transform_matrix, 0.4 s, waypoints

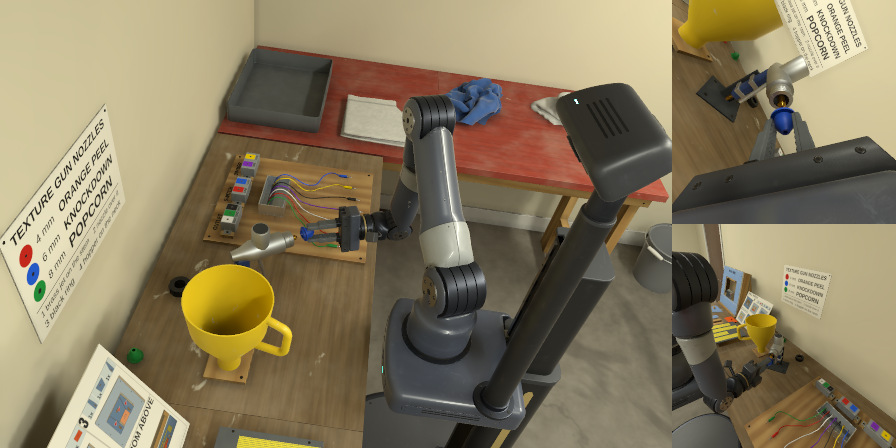R 389 -202 190, 96 29 -6, 11 -16 98, 25. Base. Camera 317 823 1186, 1 -73 -68, -99 -11 10
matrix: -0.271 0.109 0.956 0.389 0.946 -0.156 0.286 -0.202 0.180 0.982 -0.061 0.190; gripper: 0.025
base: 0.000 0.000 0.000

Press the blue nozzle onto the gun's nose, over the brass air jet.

matrix: -0.270 0.117 0.956 0.396 0.946 -0.154 0.286 -0.195 0.181 0.981 -0.069 0.191; gripper: 0.013
